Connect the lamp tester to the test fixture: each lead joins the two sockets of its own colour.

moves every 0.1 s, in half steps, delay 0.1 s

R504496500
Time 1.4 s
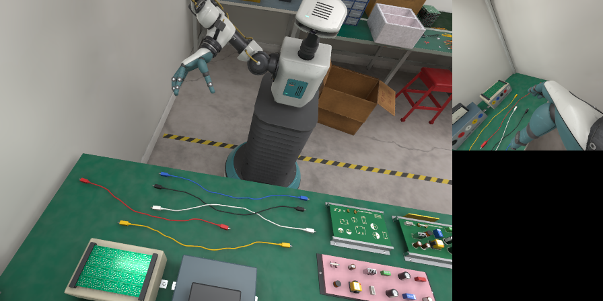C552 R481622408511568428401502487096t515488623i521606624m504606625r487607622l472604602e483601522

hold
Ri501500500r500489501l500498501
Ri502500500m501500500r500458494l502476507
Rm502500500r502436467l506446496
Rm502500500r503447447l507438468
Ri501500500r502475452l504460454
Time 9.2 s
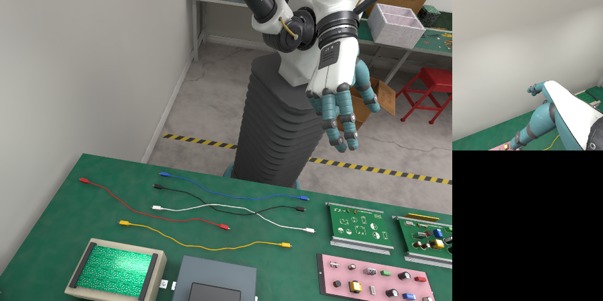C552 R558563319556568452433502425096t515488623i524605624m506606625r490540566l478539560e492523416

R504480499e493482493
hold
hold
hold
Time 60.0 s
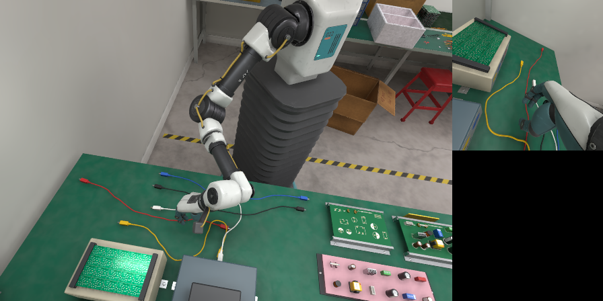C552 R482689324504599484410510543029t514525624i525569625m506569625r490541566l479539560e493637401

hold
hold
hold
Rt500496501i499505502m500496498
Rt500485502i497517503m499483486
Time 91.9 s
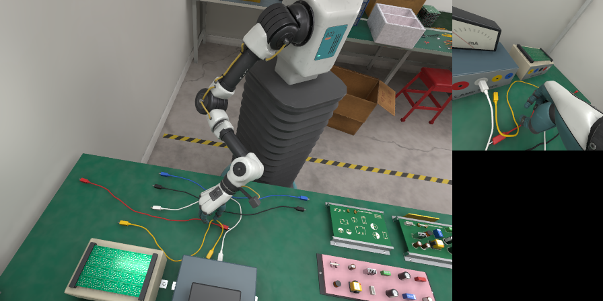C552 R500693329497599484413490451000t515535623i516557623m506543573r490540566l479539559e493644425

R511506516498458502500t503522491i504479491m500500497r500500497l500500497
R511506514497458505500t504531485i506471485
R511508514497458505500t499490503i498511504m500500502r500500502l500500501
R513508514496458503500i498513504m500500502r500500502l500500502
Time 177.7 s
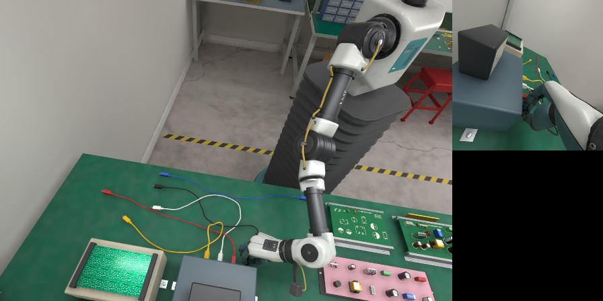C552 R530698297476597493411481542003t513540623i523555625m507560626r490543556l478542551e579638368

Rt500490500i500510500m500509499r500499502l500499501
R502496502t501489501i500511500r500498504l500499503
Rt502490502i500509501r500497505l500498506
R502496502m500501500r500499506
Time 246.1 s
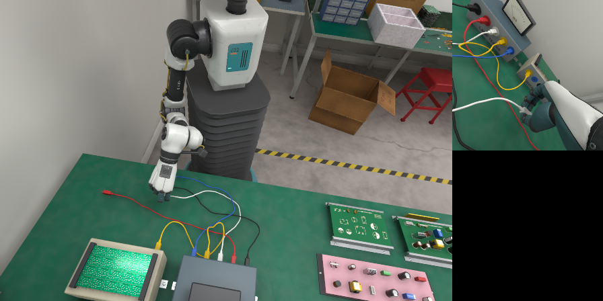C552 R458690349478597497492495400008t514535624i524558625m506558625r490543556l478542551e454680443

Rt502525490i498491497
Rt502524491m499487494
Rt502523491
Rt502522492i499491497m499488494
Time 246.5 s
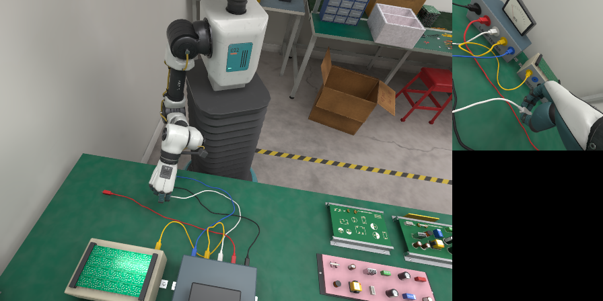C552 R458690348478597497492495400008t514535624i523559625m507559625r490543556l478542551e454680443

Rt501519492i499492497 B499499500
Rt501518493i499493497m498489495 B497494500
R501496502i499494498 B493487499
B490480499
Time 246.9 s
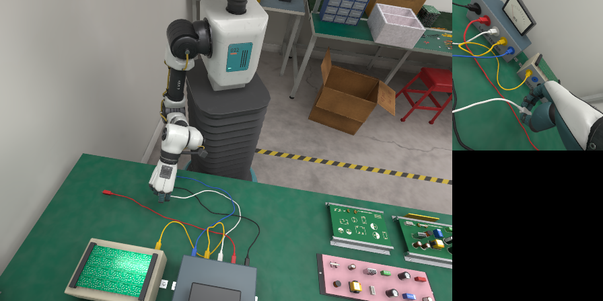C552 R457690349478597497492495400009t514535624i524558625m506558625r490543556l478542551e451680443

Rt502522491i499492497m499488494 B486474499
Rt502523491i498490497 B483468499
Rt502524490i498489496m500487493 B481464499
Rm500486493 B480461498
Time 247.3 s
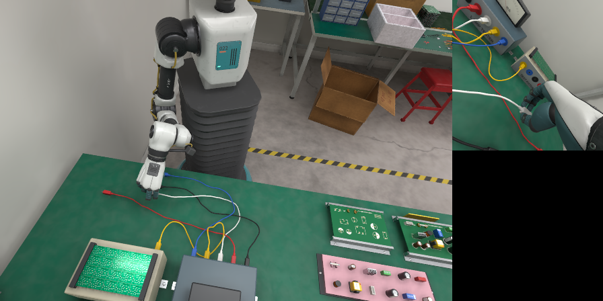C552 R443690351478597497492495400008t514535624i523559625m505558625r490543556l478542551e437680446

B479460498
B478459498
B479460499
Rt502523491i499491496m499487494 B480462499
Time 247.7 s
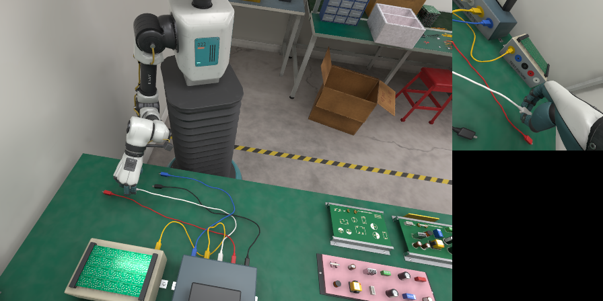C552 R424690355478597497491495401008t514535624i523558625m507558625r490543556l478542551e418680450

B482466499
B484470499
Rt502522492i498492497 B487475499
B490481499
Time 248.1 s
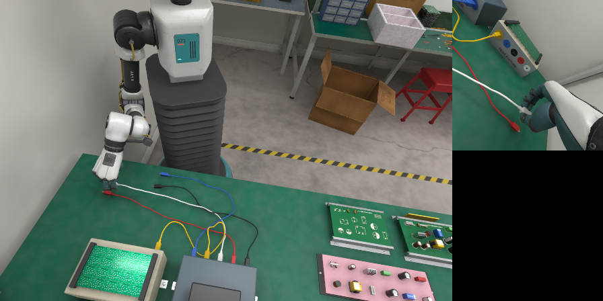C552 R408690359478598497491495401008t515535624i524558624m508558625r490543556l478542551e405680453

B494488499
hold
hold
R506498498t502521492m498488494
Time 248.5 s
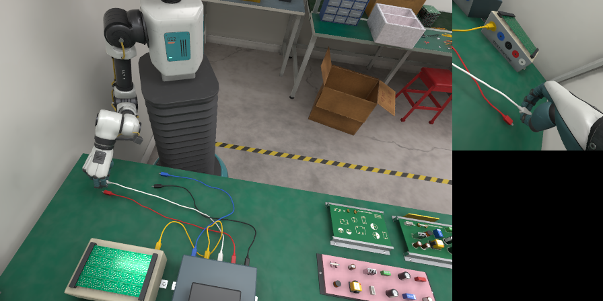C552 R403690360478598497491495401008t515535624i523559625m508558625r490543556l478542551e402680454

hold
Rt502520492
Rt502521492
hold
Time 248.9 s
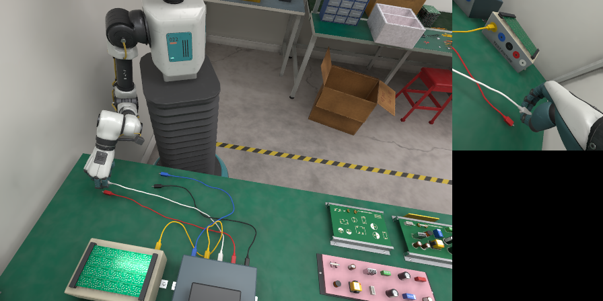C552 R404690359478597497491495401009t515535624i523559625m507558625r490543556l478542551e401680454

Rt502523491i499491497m499487494
hold
hold
hold
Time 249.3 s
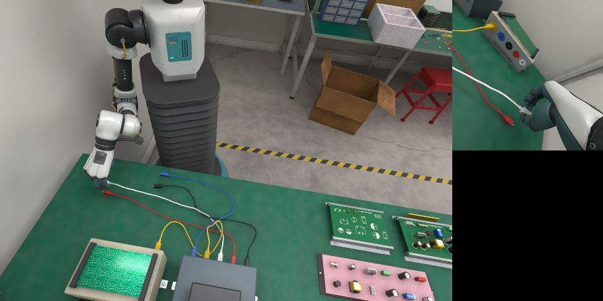C552 R404690359478597497491495401008t515535624i524559625m507558625r490543556l478542551e401680454

R506496494500494500500
R514496485500486500500t502521492
R522496471500474500500
R529494462501466497500
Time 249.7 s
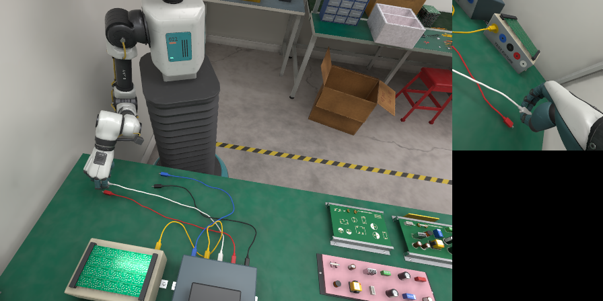C552 R405690357478598496497495400008t515535624i524559625m507558625r490543556l478542551e400680452

R533494456501460497500
R533494456501460497500t502523491
R535494456501458497500t503526489i498489496m499485493
R533492456501458497500t503529487i498488495m498484492
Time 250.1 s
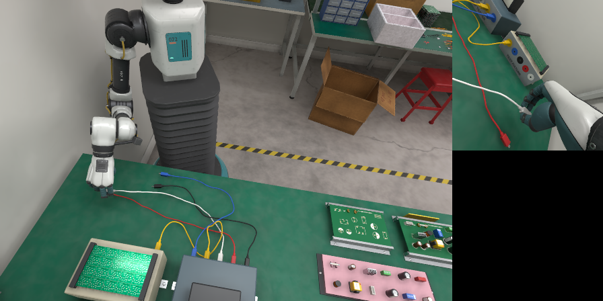C552 R411690349481598491523496403008t515535624i524559625m507558625r490543556l478542551e396678443

R533492456501460497500m498484492
R533494455499460498500t503528488i498488496
R533494456499460498500m501486493
R532494457501460497500
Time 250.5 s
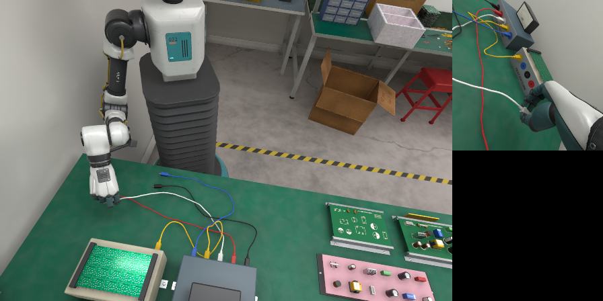C552 R417689339485598488548496413008t515535624i524559625m505557625r490543556l478542551e394676434

R524496466501460497500t502527488
R514500478501460497500t502524490i498490496m499487494
R503504490501458497500t501522491i499491496m499488494
R497506497501458497500t501521492i499492497m499489495
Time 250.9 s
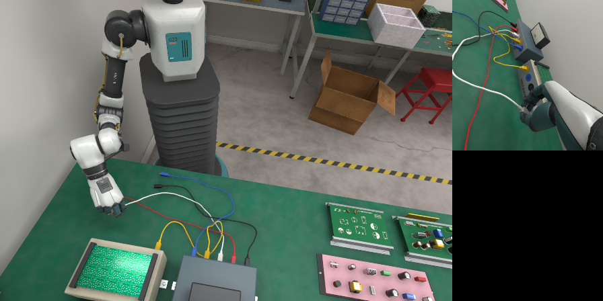C552 R421689333490598485570497429008t515535624i523559625m506558625r490543556l478542551e390672426

R494508500501460497500t501517494i499493498m500491496
R494508500499460498500t500516494i499494498
R494508500501460497500t500515495m500492496
R494508500501460497500
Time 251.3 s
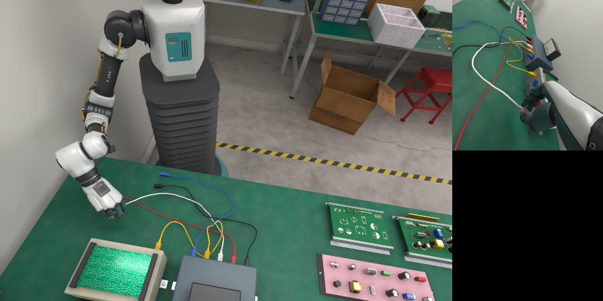C552 R420692332495599484587496451009t515535624i524559625m506558626r490543556l478542551e382667423

R494508502501460497500t500517494m500491495
R494508500501460497500t501519493i499493497m500490495
R493510498502460499500t501520493i499492497
R492510494502462499500t501521492m499489495
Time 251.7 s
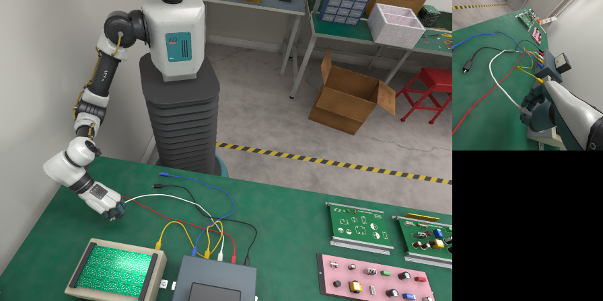C552 R418694332501599485597495476009t515535624i524559625m506558625r490543556l478542551e380663418

R495510491502468499500t501523491i498491497m499488494
R497506486500478500500
R501502491500488500500
hold
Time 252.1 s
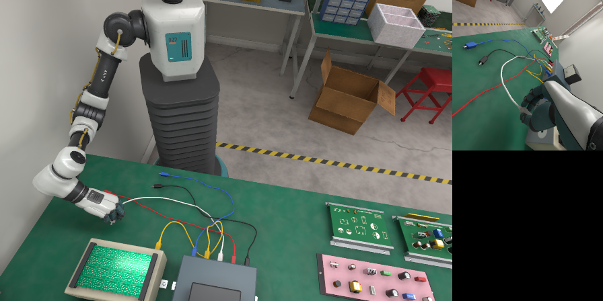C552 R417696330504599486600495495009t515535624i524559625m506558625r490543556l478542551e383662412

hold
hold
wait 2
R499496503
hold
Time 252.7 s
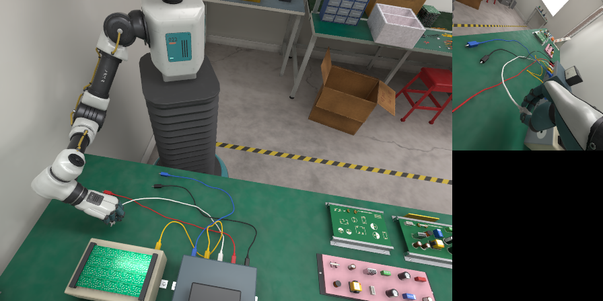C552 R417696330505599486600495496009t515535624i523559625m506558625r490543556l478542551e383662412

hold
hold
R498502484496500499500
R498508465494500500500
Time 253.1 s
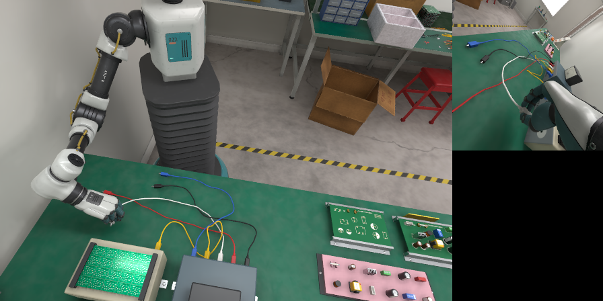C552 R417697329505599485600495496009t515535624i523559625m506558625r490543556l478542551e384662412

R497510456
R498508465496500501500
R497502480
hold
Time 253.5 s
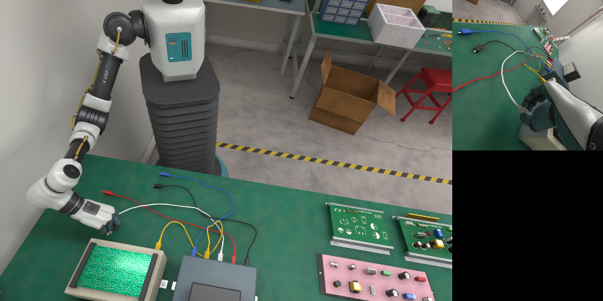C552 R416699321504598483600495496009t515535624i523559625m506558625r490543556l478542551e388660406

hold
hold
hold
R500498494498504501500
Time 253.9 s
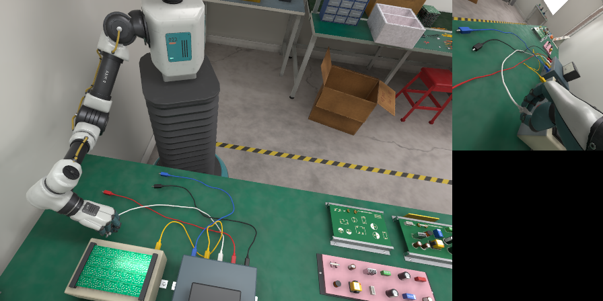C552 R416699321504598482600495496009t515535624i523559625m506558625r490543556l478542551e388660406

R499500485496506501500
R500500481496506499500
R500498481
R498496484498500501500
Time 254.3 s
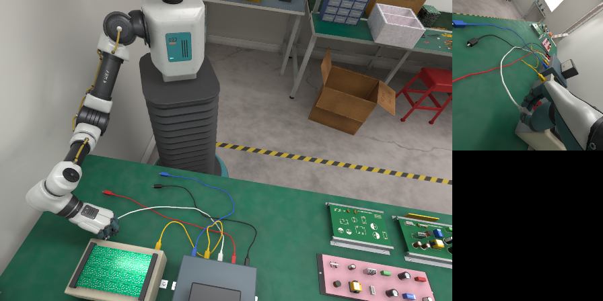C552 R415699318504598480600495493009t515535624i523559625m506558625r490543556l478542551e390659405

R499494485498496501500
R499496492
R500496494t500525490i498489496m499487494
Rt500528488i498487495m499485493
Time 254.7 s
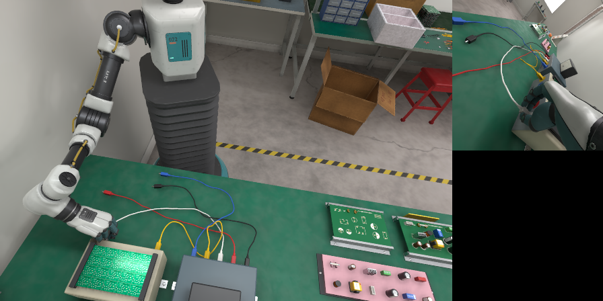C552 R415699316504598480600495495008t516535624i524559625m507558625r490543556l478542551e391658402

Rt501531486i498485495m499484492
Rt501530486
R499498496500498500500t500528487i498487495
R497498492498494501500t499525489i497490496m496486493
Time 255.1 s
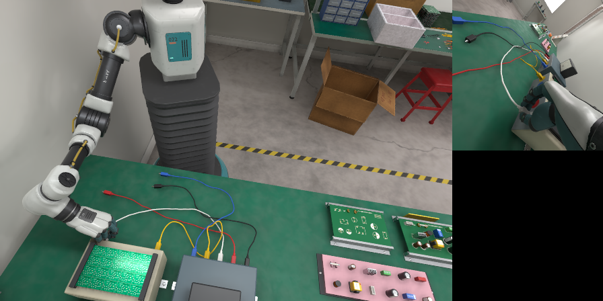C552 R415699316504598480600495495008t517535624i525558625m510558625r490543556l478542551e391658402

R498496488498492501500t498521492i497492497m496488494
R497496486498490501500t498518494i498493498m496489495
R497496486498492501500t498517494i498492497m498489495
R497496486i498490497
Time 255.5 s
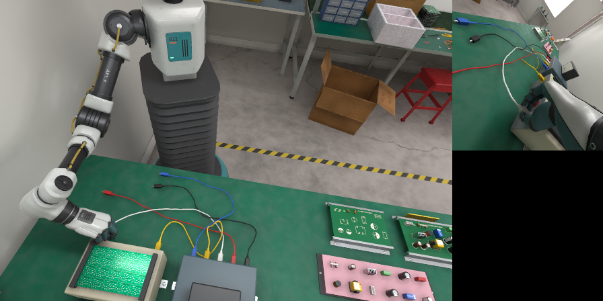C552 R414699315505598481600495501008t518536624i525561626m506558625r490543556l478542551e393656399

Rt495516493
Rt494518493i498489496
Rt494520492i498487495m499487494
R498496494t495524489i497485494m499485492
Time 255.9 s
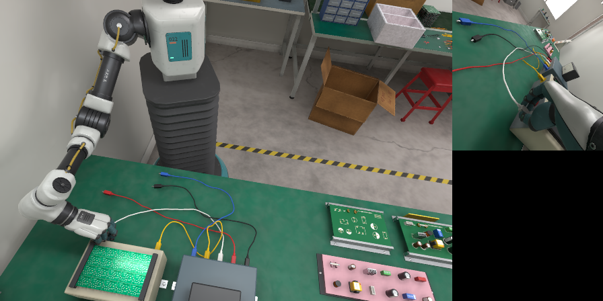C552 R414699315505598481600495502008t519536624i525561626m506558625r490543556l478542551e393655399

R501496502t495525488
R502498512t495526488m499484492
R504498528498504501500t496528488i497485494
R508500542500510500500t497526488
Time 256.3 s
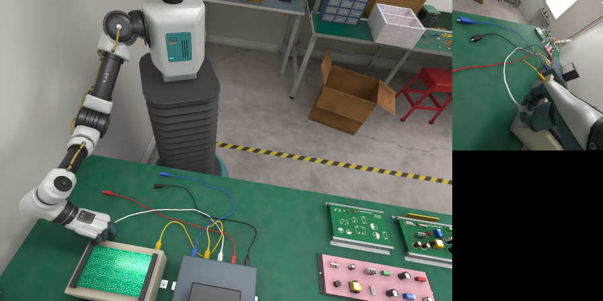C552 R414699315505598480600495501008t516536624i524560625m505558625r490543556l478542551e392656400

R514504557500520500500t499528487
R517506562500530500500t505527488i499490496
R518510551498536501500t505520493i499493498m500487494l500500499
R518516534500540500500t505516494i499495498m500488494
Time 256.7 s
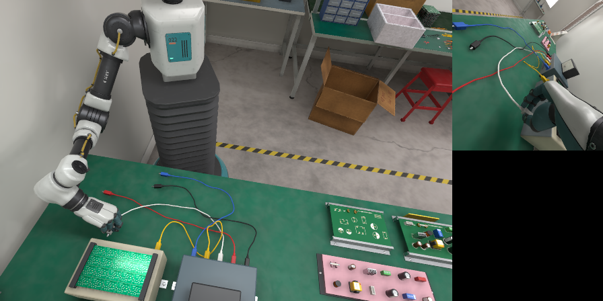C552 R417701326501598478598496483007t511536624i524557624m505559626r490543556l478542551e385665415

R519520523500542500500t504517494
R520520521500542500500t503513496i499496499m501491496
R519518523498542501500
R516518522498538501500t503516495i499494498m500490495l500500501
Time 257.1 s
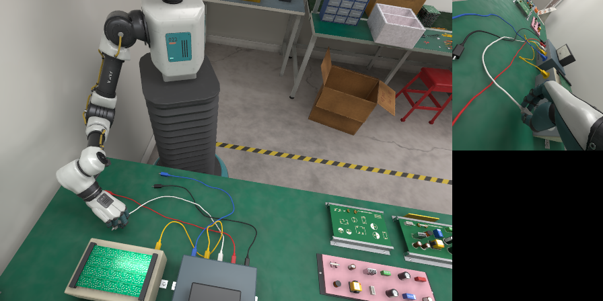C552 R420705329496598479591495459008t512535624i524558625m506558626r490543556l478542550e387669423

R513524519498530501500t503516495
R510530511498520501500t503515495
R506528506t503514495i499495498m500491496
R503522503
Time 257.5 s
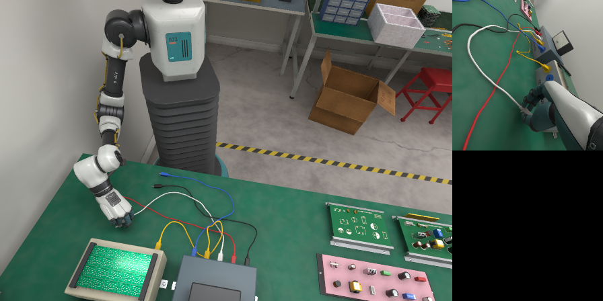C552 R422711332492597479582495443008t513535624i524558625m505558625r490543556l478542551e394675432

R500510500
R500502500500500500500t503516494i498494498m500490495l501500500
Rt504518494i498493498m500489495
Rt504519493i498492497m499488494
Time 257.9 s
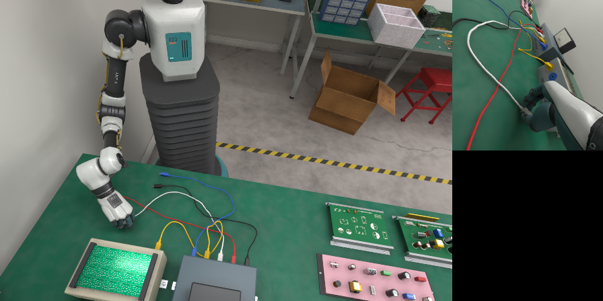C552 R422713332491597479582495443008t513535624i524559625m506558625r490543556l478542551e394675432

Rt504520493i498491497
Rt502510497i499495498m499494497
Rt499500500i500501500m501500500
Rt500498500i500502500m501503500
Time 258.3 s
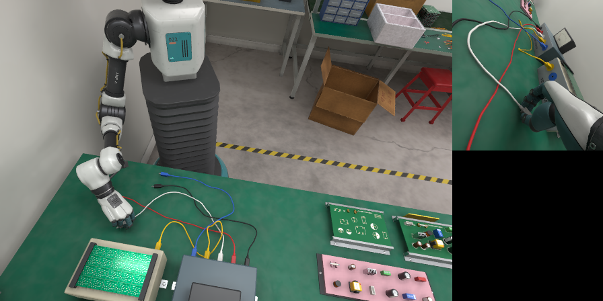C552 R422713332491597479582495443009t514535624i524559625m506558625r490543556l478542551e394675432

Rt500496500i500504500m501505500
Rt500493500i500508500m500509500r500499502l500499501
Rt501493500r500496504l501497503
Rt501495500i500504500m500504500r500499505l500498505
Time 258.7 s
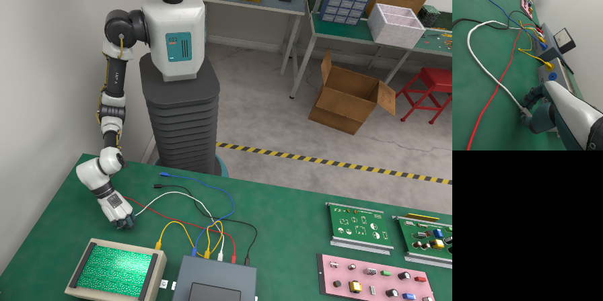C552 R422713332491597479582495443023t513528624i524566625m506567626r490542557l478541552e394675432

Rr500497505
Rt501500500r500500506l500500502
Rl501500502
hold
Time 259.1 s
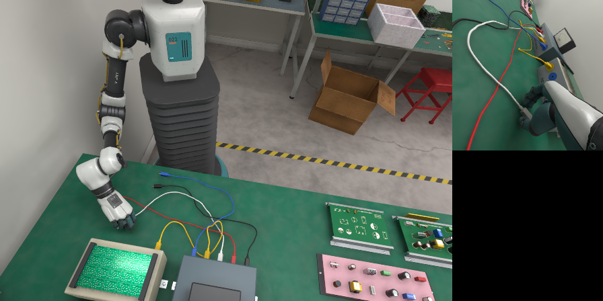C552 R422713332491597479582495443026t515526624i524567625m506567625r490540564l478539556e394675432

Rr500500502
R503496503l500500502
R504496505
R505498509l500500502
R505498509
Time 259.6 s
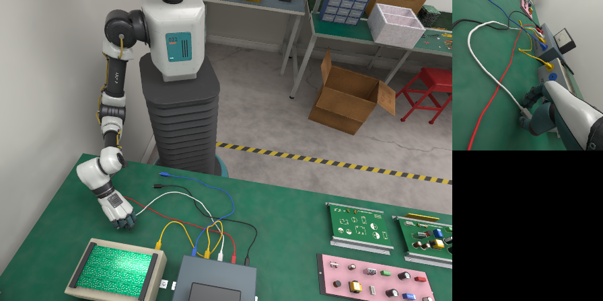C552 R422713332491597479582495443026t515527624i524567625m506567625r490540566l479539558e394675432

R505498507
R504498505
hold
hold
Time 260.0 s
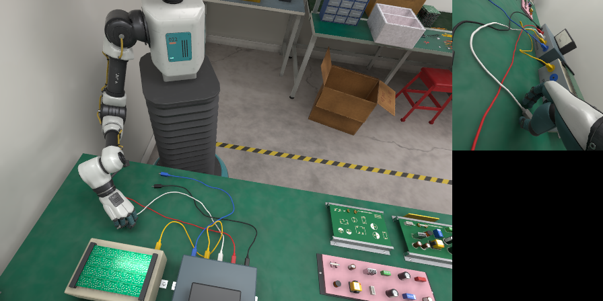C552 R423713333491597479582495443026t515527624i524567625m506567625r490540566l479539559e395676433

hold
R499498496t500510500i500490500m500495500
R495498493
R495498493t500505500i499495500m500495500
Rt500504500i499497500m500494500
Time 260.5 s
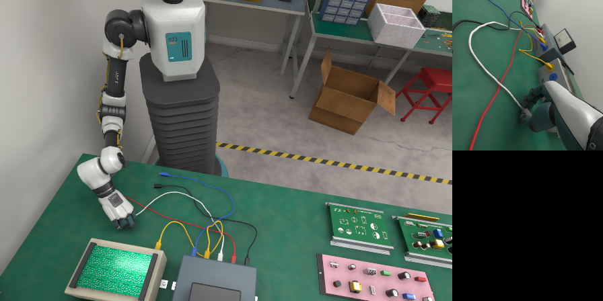C552 R422713332492598479582495443012t515534624i524559625m506563626r490540566l479539559e394675432

Rt501500500i499499500m500499500
Rt502519493i498490497m499492496r500500498l500500499
Rt505536481i497482492m499484490r500500497l500500497
Rt506541477i496478490m499480489l501500497
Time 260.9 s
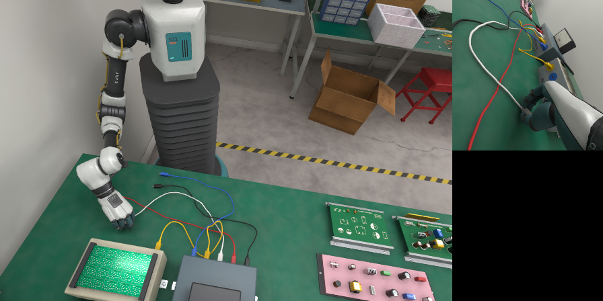C552 R422713332492597479582495443007t515537623i523558625m506560625r490540565l479539558e394675432

Rt505536480i497480491m499482491r500500497
R501496502t504529486i496485494m500486493r500500497l501501498
R501486502500494500500t504532484i493485494m503485493l501500498
R500472500500488500500t503526489i493489496m500487494r500500497l500500498
